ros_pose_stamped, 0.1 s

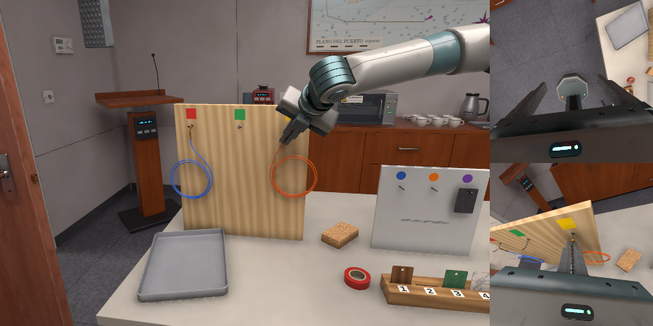R 546 -693 327, 46 -63 -62, -87 -16 -48, 4. L 597 -69 546, 0 0 -100, 0 -100 0, 128. Camera 381 88 521, 32 -89 -32, -94 -34 -1
right_pose: {position: {x: 0.5457, y: -0.6933, z: 0.3266}, orientation: {x: 0.628, y: -0.645, z: 0.430, w: 0.063}}
right_gripper: {position: 0.0035}
left_pose: {position: {x: 0.5973, y: -0.0688, z: 0.5459}, orientation: {x: -1.000, y: 0.000, z: 0.001, w: 0.001}}
left_gripper: {position: 0.1280}

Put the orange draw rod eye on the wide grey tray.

right_pose: {position: {x: 0.5449, y: -0.6891, z: 0.3280}, orientation: {x: 0.628, y: -0.645, z: 0.431, w: 0.064}}
right_gripper: {position: 0.0001}
left_pose: {position: {x: 0.5972, y: -0.0689, z: 0.5458}, orientation: {x: -1.000, y: 0.000, z: 0.000, w: 0.000}}
